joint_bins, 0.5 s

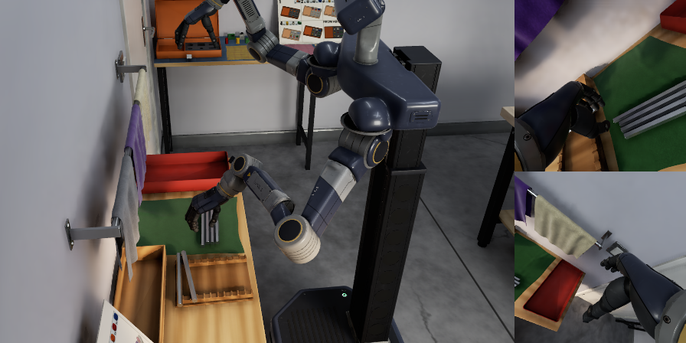R joints 53 99 -31 81 70 -115 18, 484 -341 492, 0 0 -100, 100 0 0, 96, tips 15 -12 123, 21 106 124, 4 106 125, -13 107 122, -28 104 102. L joints 37 59 -96 106 19 -79 73, 495 80 89, 8 0 -100, -100 0 -8, 30, tips 15 -25 125, 22 -69 126, 4 -70 125, -13 -70 121, -27 -72 110. Torso joints 594. Base. Camera 492 1303 1057, -11 -83 -54, -99 12 1

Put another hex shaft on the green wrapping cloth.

128 129 128 127 128 128 128 255 128 128 128 128 128 128 128 128 128 128 128 128 128 128 128 187 134 111 137 119 162 116 78 128 128 128 128 128 128 128 128 128 128 128 128 128 128 128 126 128 128 128
